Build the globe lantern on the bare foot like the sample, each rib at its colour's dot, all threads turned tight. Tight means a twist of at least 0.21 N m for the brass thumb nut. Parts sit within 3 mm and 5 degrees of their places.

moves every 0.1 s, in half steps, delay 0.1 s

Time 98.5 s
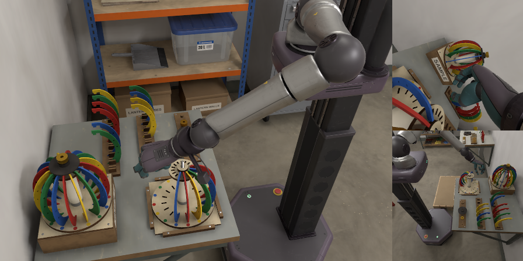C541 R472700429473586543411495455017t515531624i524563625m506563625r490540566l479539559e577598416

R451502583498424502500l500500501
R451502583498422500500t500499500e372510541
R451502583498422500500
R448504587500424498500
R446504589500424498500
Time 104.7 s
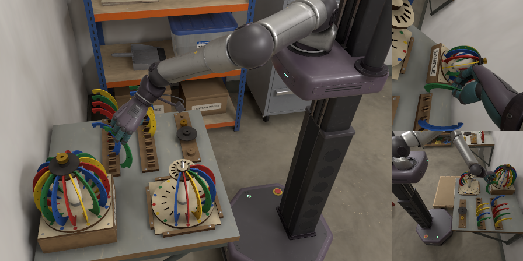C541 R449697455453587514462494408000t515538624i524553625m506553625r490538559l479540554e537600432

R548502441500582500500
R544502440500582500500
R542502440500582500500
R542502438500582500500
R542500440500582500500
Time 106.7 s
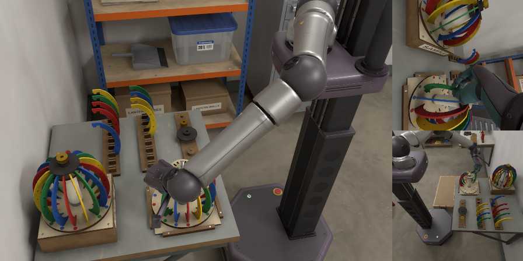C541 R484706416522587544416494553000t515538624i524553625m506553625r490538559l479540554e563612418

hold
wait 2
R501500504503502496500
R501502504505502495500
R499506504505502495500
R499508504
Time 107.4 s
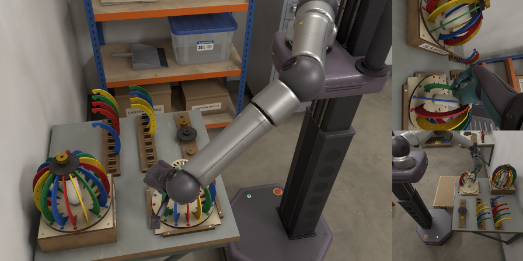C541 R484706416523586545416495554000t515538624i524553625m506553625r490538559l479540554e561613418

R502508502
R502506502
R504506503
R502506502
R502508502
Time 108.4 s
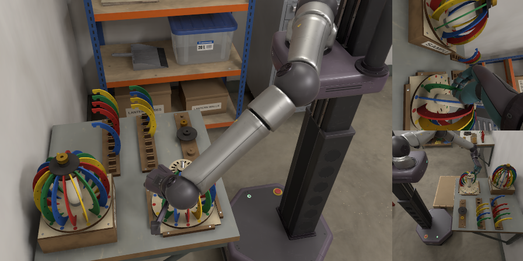C541 R484710416524586546416495553000t515538624i524553625m506553625r490538559l479540554e560617419

hold
R502498502
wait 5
Rt501508498i499496499m500497499
R502496502t500502500i500499500m500499500
Rt500499500i500501500m500501500
R500492500t500497500i500503500m500503500
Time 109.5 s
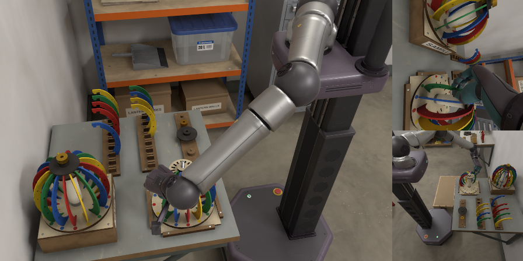C541 R484710416523586546415495553001t514537624i524553625m506553625r490538559l479540554e560617419

R488468486500496500500t500495499i501508500m500507499r500500501
R475442480502488500500t500493500i500509500m500509500r500501503l500500502
R468438513505470495500t501496500l500499503
R468450564508450489500r500500502
R476472604509434483500r500500502l500499502
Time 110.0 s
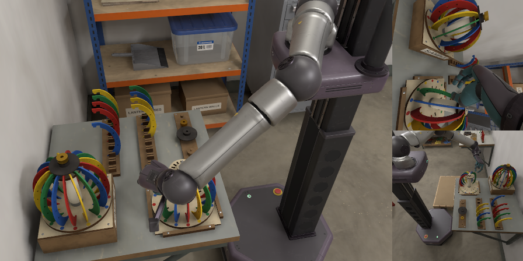C541 R479702416520584550410495543017t515531624i524563625m506563625r490539562l479539556e560613419

R484488617509426479500m501500500l500500502
R490498616508422475500r500501501
R491502610508422473500r500501501l500500502
R492502606504422474500r500501501
R492502602500424474500r500501501
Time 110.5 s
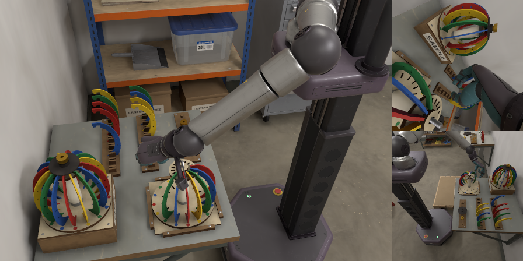C541 R475700440503579561401512490017t515531624i524563625m507563625r490539564l479539559e566595419

R492500602493422477500r500501501
R493500600489422478500r500501501
R492500602482422483500
R492500602477422488500
R494498604475422494500e379480601
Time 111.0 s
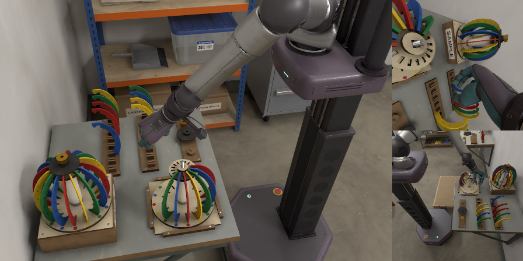C541 R472700461482583552426524437017t515531624i524563625m507563625r490540566l478539560e549578431

R494498606472422500500
R493500608471424504500
R493502614471424508500
R489504622472424512500
R488504632474424512500e394582639
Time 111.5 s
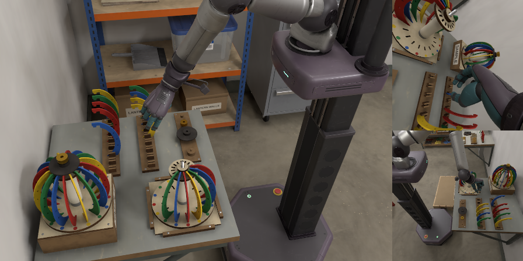C541 R470701483459590518474507404017t515531624i524563625m507563625r490540566l478539560e523579454

R485506635478428511500
R483510635484436510500
R484518605491454507500
R485526569495474503500
R487526530
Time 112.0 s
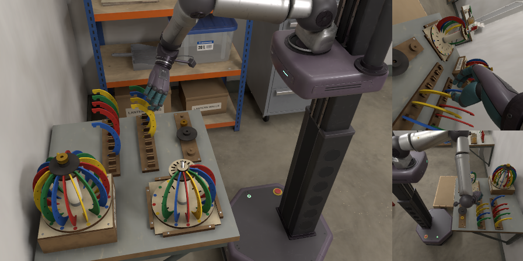C541 R466703508452586485520494402017t515531624i524563625m507563625r490540566l478539560e505595482

R492522511
R496512501
hold
hold
hold
hold
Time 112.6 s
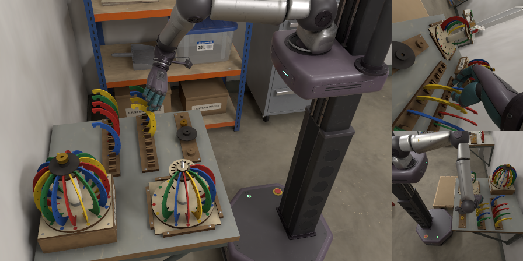C541 R464706510452586483522494403017t515531624i524563625m507563625r490540566l478539560e504600487

hold
R496512497t500503500i499496500m500495500
R491522495
R489526494i500496500m500495500
R492520497502500500500t500503501i500496500m500495500
R496510499i500496500m500495500
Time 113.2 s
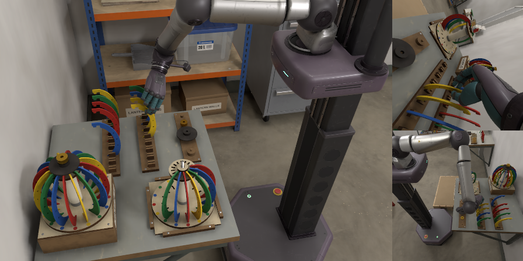C541 R463710509452586483522494403010t515533624i524559625m507558625r490540566l478539560e503603488

Rt500504500i500495500m500495500
Rt500505500i500495500m500495500
Rt500505500i500495500
Rt500504499i500499500m499498499
Rt501509496i499498498m499496497r500500498l500501498
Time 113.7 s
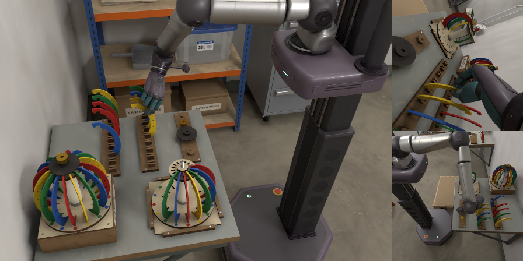C541 R462711509452586484522494403001t515537625i524553626m507552626r490540566l478539560e503604488

Rt501513494i498496497m499494496r500500497l501500497
Rt501512495l501501497
R502498500t501512496i499495498m499493497r500500497l501501497
Rr499499498l501500498
hold
Rr500498499
Rr500499498
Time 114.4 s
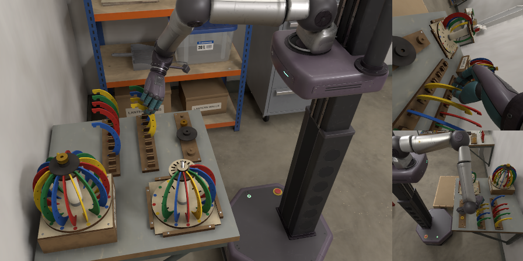C541 R462711509452586484522495403000t515538624i523553625m506552625r490539561l479539555e503604488

Rr500499498
Rr500499498
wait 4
R502490500
R502480500
R502462500
R502450500
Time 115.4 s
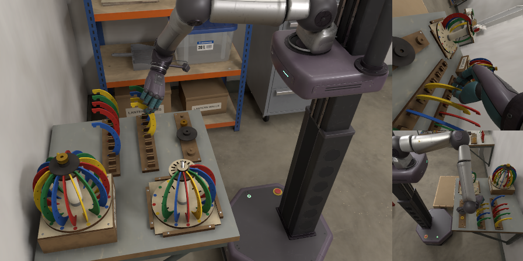C541 R462709509452586484522495403000t515538624i523553625m506552625r490538559l479539555e503603487

R502440500
R503438496500502500500
R506450473498514498500e518454460
R511464441499528496500
R515482413498548490500
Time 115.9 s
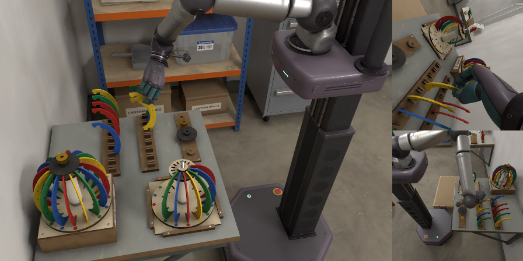C541 R463697506452587486518494402000t515538624i524553625m506552625r490538559l479539555e505594484

R517492399498564486500
R517500401499572480500
R516502407499576478500
R513502415502576476500
R512502419504576474500e571450418
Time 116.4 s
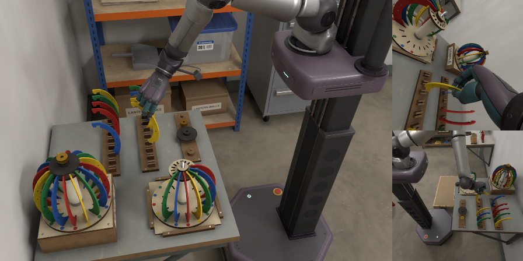C541 R466697487462592507470494405000t515538624i524553625m506552625r490538559l479539555e515581466

R510500421508576475500
R510500425512576477500
R510502425515576480500
R507502428517576482500
R507502428518576489500
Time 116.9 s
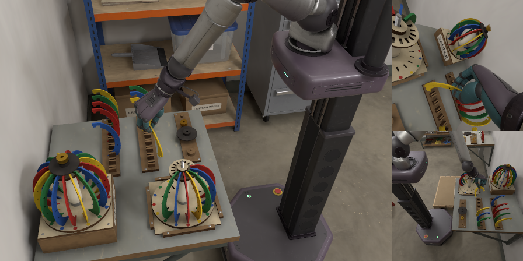C541 R468698470489596528423510437000t515538624i524553625m506552625r490538559l479539555e530571451

R507500428521578493500
R509502427523578497500
R511502429524576502500
R511504429523576506500e536554439
R511502429525576510500e529568442
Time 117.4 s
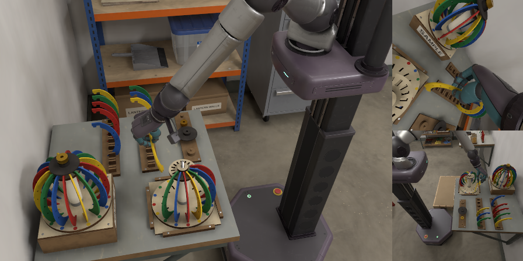C541 R471698455513590541402519491000t515538624i524553625m506552625r490538559l479539555e540572440

R511502429522576514500
R513502427522576517500
R516502424517576519500
R517504418515576519500
R518504412512574516500
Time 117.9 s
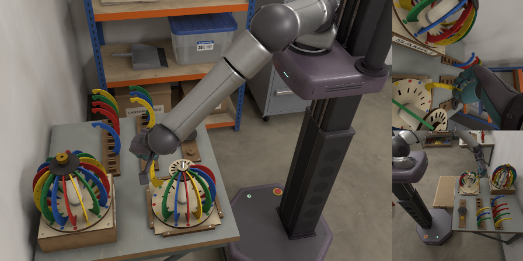C541 R473699438528587542413505548000t515538624i524553625m506552625r490538559l479539555e545589429

R519506414508568513500
R524514435505552509500
R528522462503534505500
R523526485502518500500
R515524496
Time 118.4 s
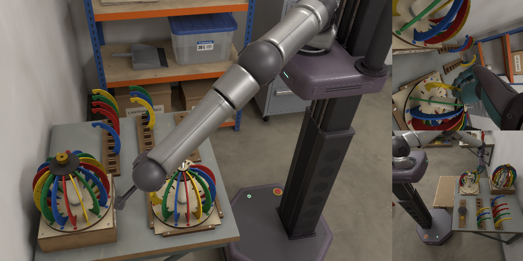C541 R478703423536587533439495579000t515538624i524553625m506552625r490538559l479539555e540610429

R506518503
R503514505498500500500
hold
hold
hold
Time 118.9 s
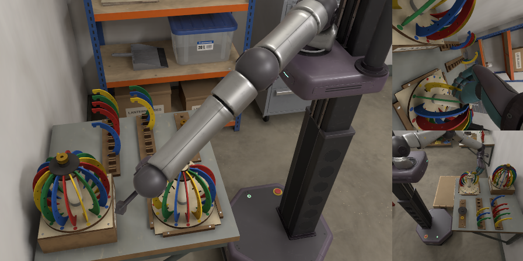C541 R479706422537587532441495580000t515538624i524553625m506552625r490538559l479539555e539614429

hold
R500498502500498498500
R500500502499494494500
R500504502499492494500
R502506502
R502506502
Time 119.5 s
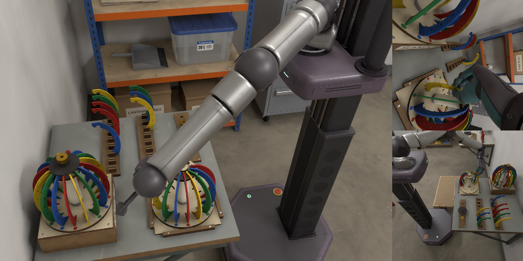C541 R479707422539586533438498578000t515538624i524553625m506552625r490538559l479539555e539614430

R502506502
R501506504
R501508504
R502508502
R502508502
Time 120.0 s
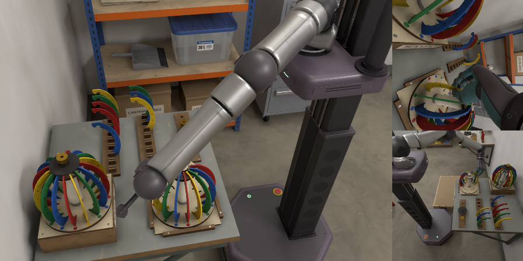C541 R479709422539586534438498578000t515538624i524553625m506552625r490538559l479539555e539616430

R504508503
R504506503500498500500
R504506501
R502502500
hold
